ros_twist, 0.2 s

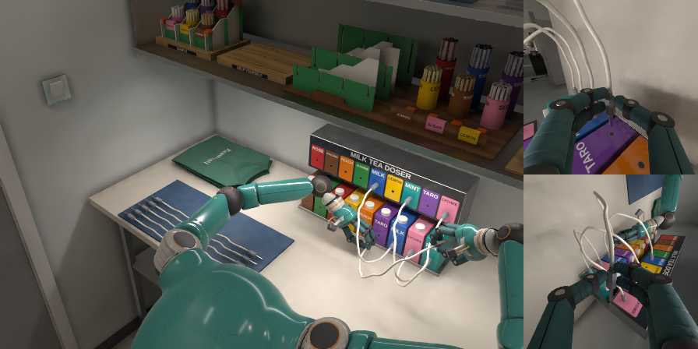R 521 -287 242, 31 68 -67, 19 64 74, 8, tips 0 -12 144, 12 12 145, -12 14 146. L 603 -55 54, 3 -77 -64, 9 64 -77, 8, tips 0 13 143, 12 -11 145, -12 -14 146. Base. Camera -468 -514 1060, 64 53 -55, 64 -77 0

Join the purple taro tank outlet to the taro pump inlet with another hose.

right_twist: {linear: {x: 0.000, y: 0.000, z: 0.000}, angular: {x: 0.00, y: 0.00, z: 0.00}}
right_gripper: {position: 0.000}
right_thumb: {thumb_x: 0.000, thumb_y: 0.000, thumb_z: 0.000}
right_index: {index_x: 0.000, index_y: 0.000, index_z: 0.000}
right_middle: {middle_x: 0.000, middle_y: 0.000, middle_z: 0.000}
left_twist: {linear: {x: 0.011, y: 0.001, z: -0.001}, angular: {x: 0.00, y: 0.00, z: 0.00}}
left_gripper: {position: 0.000}
left_thumb: {thumb_x: 0.000, thumb_y: -0.027, thumb_z: -0.013}
left_index: {index_x: 0.000, index_y: 0.027, index_z: -0.009}
left_middle: {middle_x: 0.000, middle_y: 0.017, middle_z: -0.008}
cmd_vel: {linear: {x: 0.000, y: 0.000}, angular: {z: 0.00}}
